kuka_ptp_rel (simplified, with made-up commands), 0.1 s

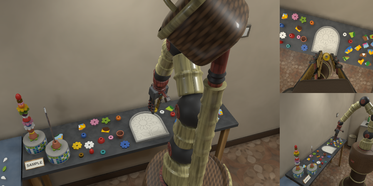R joints 63 -7 45 108 10 23 -33, 257 -408 979, 15 -14 -98, -63 -78 2, 29. Torso joints 266. Base. Camera -21 705 2047, 24 -73 -64, -95 -30 -1

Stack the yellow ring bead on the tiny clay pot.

PTP_REL {A1 -1.53, A2 -0.38, A3 -0.33, A4 0.29, A5 -0.49, A6 0.09, A7 1.70}
GRIP(19.1)
